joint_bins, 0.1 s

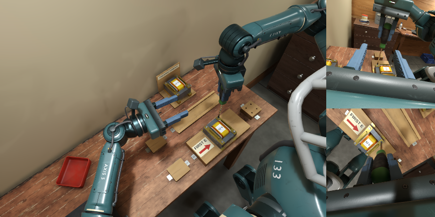R joints 112 29 -87 107 -66 97 -161, 375 -69 231, -1 0 -100, 88 -48 -1, 29. L joints 76 56 -77 102 -12 57 -85, 423 78 247, -19 -98 -4, -98 19 0, 56. Torso joints 292. Base. Camera 143 298 787, 47 -28 -84, -61 -78 -9

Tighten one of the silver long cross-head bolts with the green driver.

130 130 124 128 130 124 165 1 128 128 128 128 128 128 128 130 128 128 128 128
